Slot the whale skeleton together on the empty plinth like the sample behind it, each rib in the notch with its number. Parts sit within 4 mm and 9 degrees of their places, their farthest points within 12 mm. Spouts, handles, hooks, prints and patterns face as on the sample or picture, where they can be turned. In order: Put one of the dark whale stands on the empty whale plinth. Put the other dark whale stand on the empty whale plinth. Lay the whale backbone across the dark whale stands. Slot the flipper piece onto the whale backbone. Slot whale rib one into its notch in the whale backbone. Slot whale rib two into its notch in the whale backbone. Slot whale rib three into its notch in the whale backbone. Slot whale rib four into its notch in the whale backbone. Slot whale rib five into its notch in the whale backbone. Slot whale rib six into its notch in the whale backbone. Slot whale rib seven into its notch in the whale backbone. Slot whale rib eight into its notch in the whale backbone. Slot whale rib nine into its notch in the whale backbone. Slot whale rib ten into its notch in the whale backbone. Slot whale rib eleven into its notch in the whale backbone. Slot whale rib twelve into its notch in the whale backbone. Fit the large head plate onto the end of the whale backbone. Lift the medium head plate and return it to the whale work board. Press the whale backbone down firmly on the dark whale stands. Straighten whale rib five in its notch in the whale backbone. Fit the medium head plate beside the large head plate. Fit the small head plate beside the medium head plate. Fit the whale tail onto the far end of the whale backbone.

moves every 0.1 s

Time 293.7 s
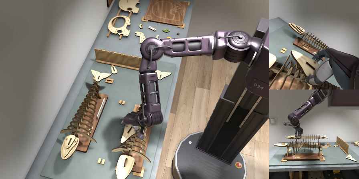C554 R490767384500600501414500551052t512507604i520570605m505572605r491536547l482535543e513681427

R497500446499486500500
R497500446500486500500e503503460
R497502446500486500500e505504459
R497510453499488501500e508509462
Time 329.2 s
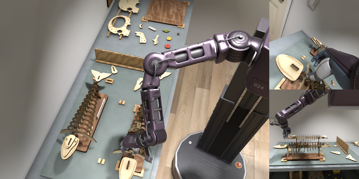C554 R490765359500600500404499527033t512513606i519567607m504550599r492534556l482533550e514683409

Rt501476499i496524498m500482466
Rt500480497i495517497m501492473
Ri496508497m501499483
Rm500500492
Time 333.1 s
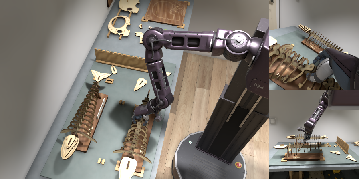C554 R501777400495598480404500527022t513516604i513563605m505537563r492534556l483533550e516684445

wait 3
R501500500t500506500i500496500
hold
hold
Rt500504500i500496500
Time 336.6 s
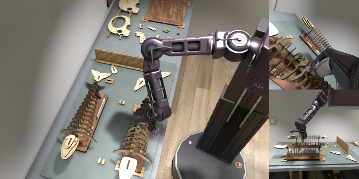C554 R500776397504599514404500526000t513531604i513550605m505536561r492533554l482532549e514686433

Rt500503500i500497500
Rt500504500i500496500
Rt500504500i501496500
R501499498504500499500t500504500i501496500
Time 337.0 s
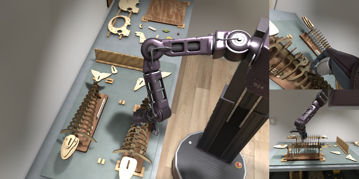C554 R500776397504599514404500526000t513534604i514546605m505537562r492533556l482532550e514686433

R500499496509500497500i501496500
R500500495512500496500t500504499i500496499r500500499e498498475
R500500495513500497500t500505498i500494498m500500498r500500498l501501498e497492468
R499498496509500498500t501506498i501494498m500500497r500500497l501500498e498492475
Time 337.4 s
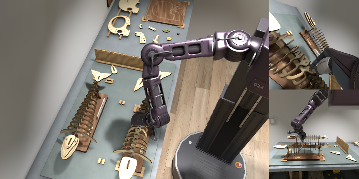C554 R500777396508595529404500526000t512536605i514545606m505537562r492533555l482533550e513685423

R500498498505500499500t501506498
Rm500500497r500500498l500500498
hold
Rr500501498
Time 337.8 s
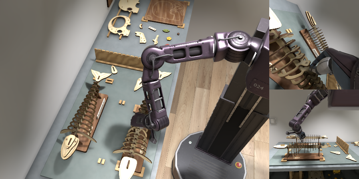C554 R500776396509594533404500526000t513536604i514545606m505537558r492533552l482533547e513684420

Rt500505498l500501499
Rt500504499i500496499
Rt500497500i499503500m500500501r500500501l500500501
Rt500486500i499512500m500500504r500500503
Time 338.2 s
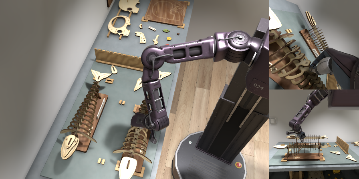C554 R500776396509594533404500526000t512535605i514545606m505537558r492534551l482534546e513684420

Rt500481500i499518500m500500505r500500504l500500502
Ri499515500m500499503l500500502
Rm500500502
hold
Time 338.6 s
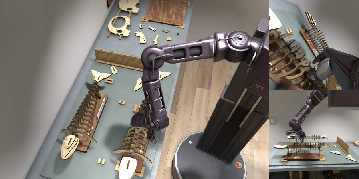C554 R500776396509594533404500526019t512518605i513561606m505536562r492534555l482533549e513684420

Rl500500501
hold
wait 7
R501500500
R501502502
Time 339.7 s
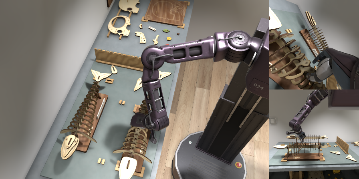C554 R500776396509594533404500526021t512516605i513562606m505536563r492534555l482533550e513684420

R502504504499500501500
R502505505
R503506505
R503506504
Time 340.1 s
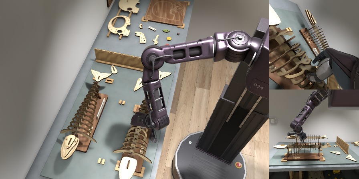C554 R500779398509594532404500527021t512516605i513562606m505536563r492534555l482533550e513686421

R502506503499500500500
R502505504
R502504504
R502502502
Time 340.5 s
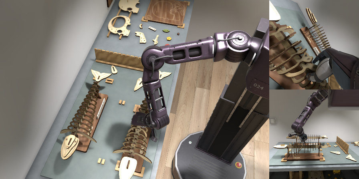C554 R501781399509594532404500527021t512516605i513562606m505536563r492534555l482533550e513687421

hold
hold
Rt500509500i500490500
Rt500503500i500496499
Rt501508499i501491498m500500498r500500499l500500499
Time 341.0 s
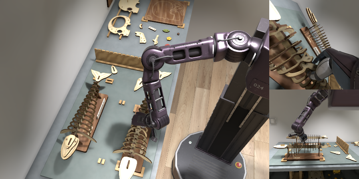C554 R501781399509594532404500527013t512521605i513556606m505536563r492534555l482533550e514687421

Rt500505500i500493500m500500499r500499500l500499500
Rt500504500i500496500
Rt500503500i499503500m500500501
Rt500502499i500496498
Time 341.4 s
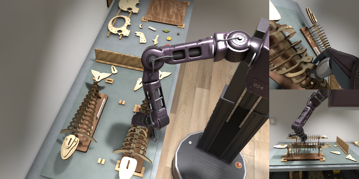C554 R501781399509594532404500527009t513524605i513554605m505537562r492533555l482532550e514687421

Rt501506498i501491497m500500499r499501499l501501499
Rt501506498m500500497r500500497l501500498
Rt501507498
Ri501495499m500500497r500500498l501500498
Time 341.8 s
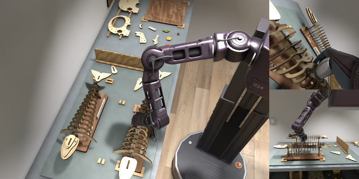C554 R501781399509594532404500527003t513527603i513549604m505537560r492533553l483532548e514687421

Rt500502499i500499500m500500497r500500498l500500498
Rt500502500r500500498
Ri500499500m500500498r500501498l500501499
R501500498i500498500l500501499
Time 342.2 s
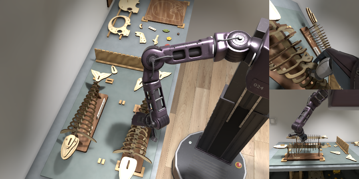C554 R501781399509594532404500527004t513527604i513550605m506537557r492534551l482533546e514687421

hold
Rt500503499i500497499
Rt501503499i501496499
hold
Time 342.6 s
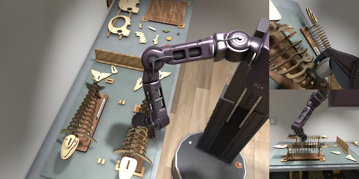C554 R501781399509594532404500527003t512528603i513549605m506537556r492534550l482534546e514687421

R501499499
R500499498
R500499497
R500499496t501504499
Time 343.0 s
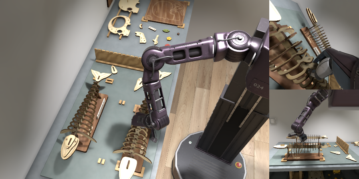C554 R501781398509594532404500527003t513528603i514549605m506537556r492534550l482534546e514687421

R500500496t501505499i500495499
R500500496t502506499m500501499r499501499l500501499
R500500496t502507499i501493498m500500498r499501498
Rt502507498i501492497m500500498l500501498
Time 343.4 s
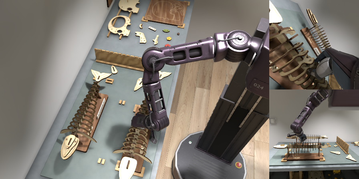C554 R500781397509595531404500527000t513531603i514546604m506537555r491535549l482535545e514687420

Rt502507498i501492497m500500498r500501498
Rt500502499i500497499
Rt500499501i500500501
R502498500t500498501i500501501m500500501r500500501l500500501
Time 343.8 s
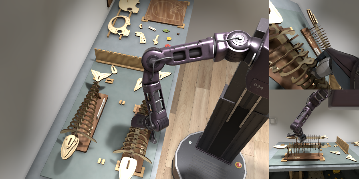C554 R500781397509595531404500527000t513532603i514545604m506537554r491536548l482535543e514687420

R502496502m500500502r500499502l500499501
R502491503t500500501i500498499m500500503l501499502
R501483502t500501500r500499502
R501478500498500501500e498486511
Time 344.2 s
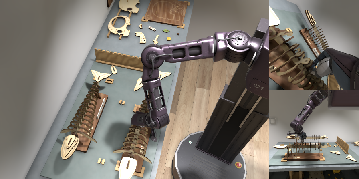C554 R500776397509595531404500526000t513532604i514544604m506537556r492535550l482534545e513685422

R501483499496500501500t499501501i499501502m500499506r500499506l500499505
Rt500502501i500500502
Rt499502501i500498501
Rt500505500
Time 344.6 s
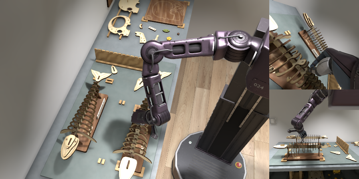C554 R500773397508596528404500526000t513533605i514544606m506536562r492534556l482533550e513682425

R501498499498500501500t500505499i501493498r500500499
R500495498494500502500t501507497i502491497m500500498r500500497l500500498
R500494497490500503500t500505498i501494498m500500497
R500496497485500504500
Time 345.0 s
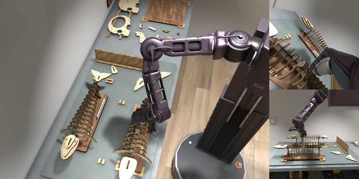C554 R500772396505598518404500526000t512534605i514542605m506536560r492534553l482533548e513681429

R500499497483500504500i500495498m500500498r500501498l501501498
R500500497483500504500m500501498
R500501497486500504500
R501504499492500503500r500500499l500500499e503506512
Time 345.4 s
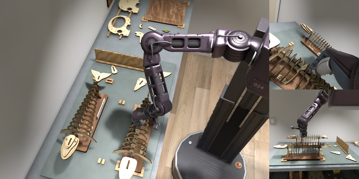C554 R499772394499600496404500526000t512534605i514543605m506537558r492535552l482534547e514681437

R501505500
R501505501499500500500t501506498i501493498
R502506501t501507498i501492498m500500499l500500499
R502507502r500501499
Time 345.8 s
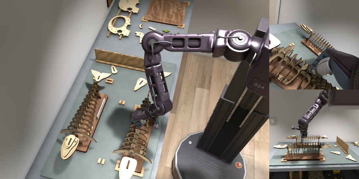C554 R500774394498600494404500526000t512534605i514542605m506537557r492534551l482534546e515683438

R502506502m500500498
R502505502
R502504502r500500499
R502504501
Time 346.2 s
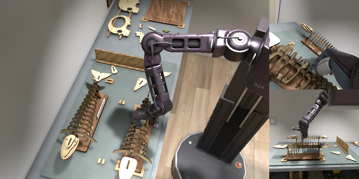C554 R500775395499600494404500526000t512533605i514541605m506537556r492535550l482534545e515684438

R502504501
hold
hold
R501504501
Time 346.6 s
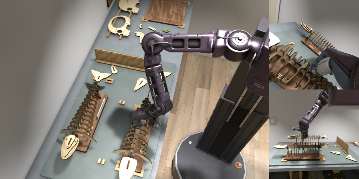C554 R500775395498600494404500526000t512533605i514541605m506537556r492535550l482534545e515684438

R501504502
hold
R502505502
hold
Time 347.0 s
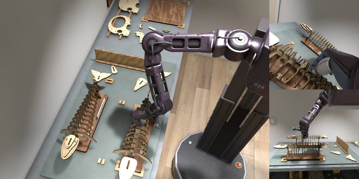C554 R500775396498600494404500526000t512533605i514541605m506537556r492535550l482534545e515684439

hold
hold
R501502500
R501499500
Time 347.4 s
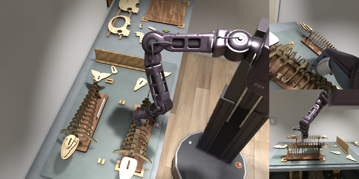C554 R500775396499600494404500526000t512533605i514541605m506537556r492535550l482534545e515684439

R501494499
R500490497t501504499i500501500m500500502r500500502l500500501
R500492491i500501500m500499504r500499503l500500502
R500498487i500500501m500499505r500499504l500499503
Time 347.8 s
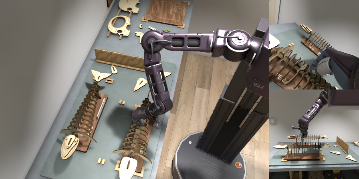C554 R500773394499600494404500526000t512532605i514541605m506536558r492534552l482534547e515683439

R500503490
R499504496t501509498i501495498
R500504498t501509497i501493497m500501499r500500499l501500499
R500503498m500500498r500500498l501501498
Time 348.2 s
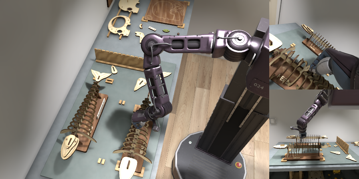C554 R499774392499600495404500526000t512535605i514543605m506537560r492534553l482533548e514684437

R501503497t501506498i501494498m500500497
R500504497i501495498m500500498r500501498l500501499
R500504496
R500504496t501505498
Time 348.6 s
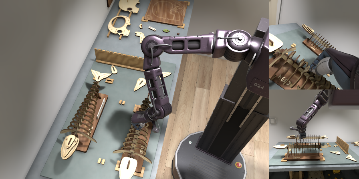C554 R499775391498600495404500526000t512534605i514543605m506537558r492535551l482534546e514684435

R500504497i501496499
R501504498t501507497i501492497
R501504499m500500499l500500499
Rt501508498r500500499
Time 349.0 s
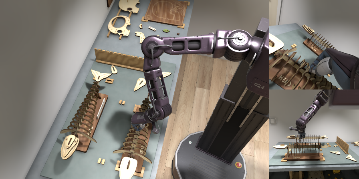C554 R498775390498600494404500526000t512533604i514542605m506537557r492535551l482534546e514685434

Rt502509498i502492497m500500498
hold
hold
R501501500
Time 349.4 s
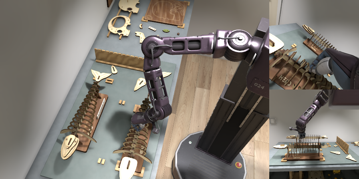C554 R499775390498600494404500526000t512534605i516541605m506537556r492535550l482534545e514685434

R501498501i500493497
R502494504i499494498
R504491510
R507493518
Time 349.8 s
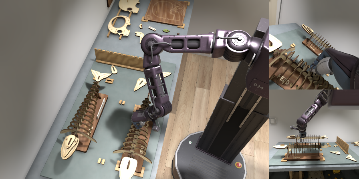C554 R499773393499600495404500526000t512534605i514542605m506537556r492535550l482534545e514684437

R508497525t501507498i501494498
R508501525t501506498i501495498m500500501r500500501
R507503521m500500502l500500501
R505504512t502505499i501496499m500500503r500500502
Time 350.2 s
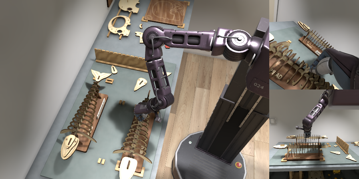C554 R502773403499600495404500526000t511533605i514541605m506537557r492535551l482534546e516682445

R503505505t502503499i500501500m500500503r500499503l500499503
R501505500t501503499m500500504
R500504498t501504499r500499503l500499503
R500502497
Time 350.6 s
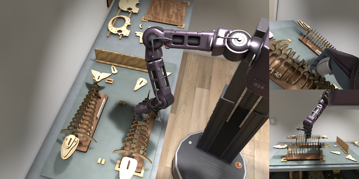C554 R502775403499600495404500526000t512533605i515541605m506536561r492534554l482533549e516683445

R500502498m500500501
R500503498
R500504498m500500501
R500504498
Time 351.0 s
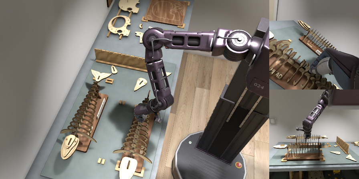C554 R502776402499600494404500526000t511533605i515541605m506536562r492534555l482533550e516683444

R500504498
hold
hold
R501500499
R501495500
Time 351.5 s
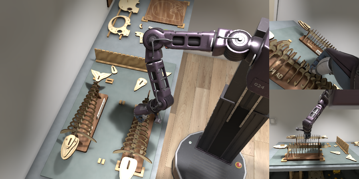C554 R502775402499600494404500526000t511533605i514541605m506537562r492534555l482533550e516683444

R500486501
R501478505
R502476517
R501480530
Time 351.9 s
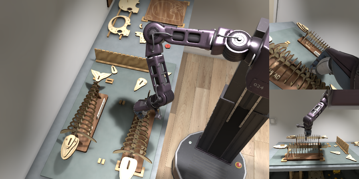C554 R502768405499600495404500526000t511533605i514542605m506537562r492534555l482533550e518680451

R500484534
R500487530
R501491520
R501495511
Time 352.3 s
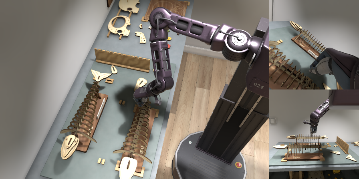C554 R501763417499600494404500526000t511533605i514542605m506537562r492534555l482533550e524674464

R501498504
R500499501
hold
hold
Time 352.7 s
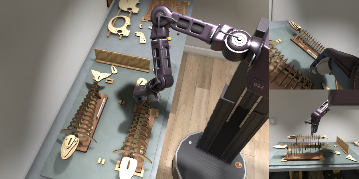C554 R501762419499600495404500526000t511533605i514542605m506537562r492534555l482533550e525674466

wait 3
R501500499
hold
hold
Rt501505499i500499500
Rt501504499i500502500
Rt501493501i500511502m499501509
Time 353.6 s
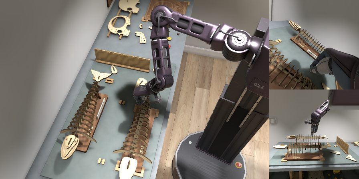C554 R501762419499600495404500526000t512534605i514544606m506536562r492534555l482533550e525674466

Rt500476502i500528502m498509527
Rt501461499i503538500m499532540
Rt501468499i504534498m500550534
Rt501475496i505521497m501545517
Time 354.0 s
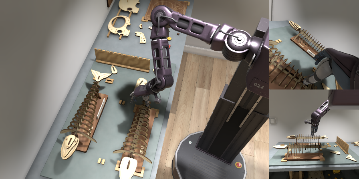C554 R501762419499600495404500526066t513499606i517583606m504572605r492534555l482533550e525674466

Rt500487497i504510497m501523503
Rm501510499
hold
hold
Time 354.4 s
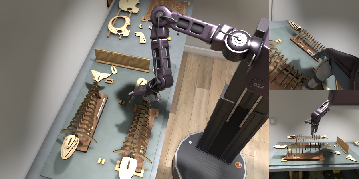C554 R501762419499600495404500526081t512490603i520585605m505589605r492534555l482533550e525674466

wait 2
B500500499
B502501494
B504503484
B507506472
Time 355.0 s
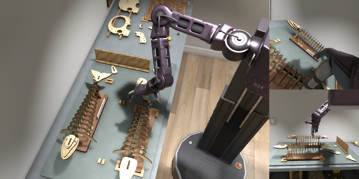C554 R501762421499600495404500528081t512490603i520585606m505589605r492534555l482533550e526674467

B510508462
B513509452
B515511443
B518512435
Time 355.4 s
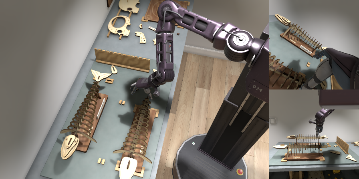C554 R504762432498600495409500541081t512490603i520585606m505589605r492534555l482533550e534674475

B519513429
B520514424
B521515420
B522515418
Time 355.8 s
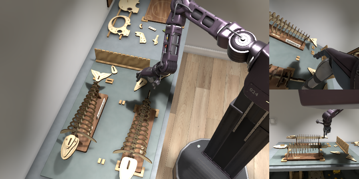C554 R510762450497600495420500560081t512490603i520585606m505589605r492534555l482533550e550674485

B522515419
B522515419
B521514422
B520513426
